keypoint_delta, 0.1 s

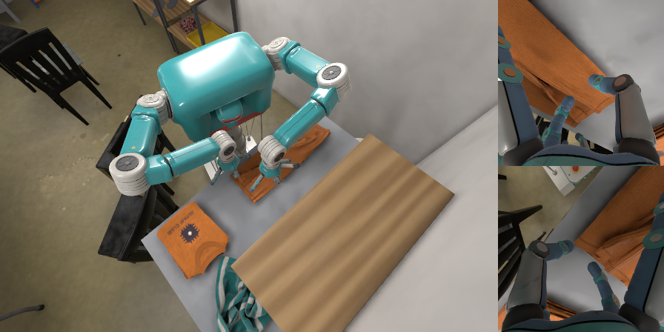R -133 892 398, -1 100 -1, 62 -1 -78, 30, tips 0 -22 123, 97 0 108, 0 22 123, -95 0 110. L 28 868 359, 0 100 -1, 63 0 -78, 30, tips 0 21 123, 96 0 108, 0 -21 123, -96 0 108. Base. Camera 949, -6 90 42, 100 7 0

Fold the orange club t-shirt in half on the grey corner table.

R502503500502501496498501505t500500500i500500501m500500500r498500498 L482500477499499505503499497t500500500i499500500m500500500r500500500 B500500500
